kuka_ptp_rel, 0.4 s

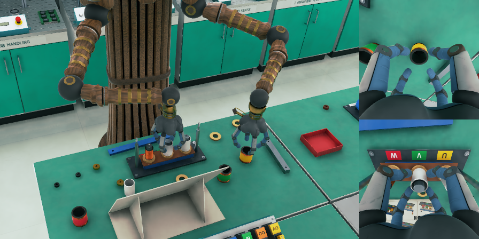R joints 30 75 -95 107 74 -90 27, 609 -27 112, 0 0 -100, 64 77 0, 59, tips 0 -39 178, 39 1 178, 0 39 178, -38 0 178. L joints 56 83 -102 97 -99 78 -153, 694 350 99, 0 0 -100, -97 26 0, 74, tips 0 47 179, 47 0 179, 0 -47 179, -47 0 179. Torso joints 337. Base. Camera 1941 -467 1478, -71 26 -65, 30 95 6

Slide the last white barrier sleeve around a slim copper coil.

R: PTP_REL {A1 -0.05, A2 2.73, A3 2.67, A4 1.47, A5 3.41, A6 -2.01, A7 0.86}
R: GRIP(60.5)
R: SET_middle({middle_x 0.0, middle_y -0.1, middle_z 0.9})
R: SET_ring({ring_x -0.9, ring_y 0.0, ring_z 0.9})
L: PTP_REL {A1 0.02, A2 0.08, A3 0.08, A4 0.05, A5 0.09, A6 0.07, A7 0.01}
SET_torso({t1 -1.3})
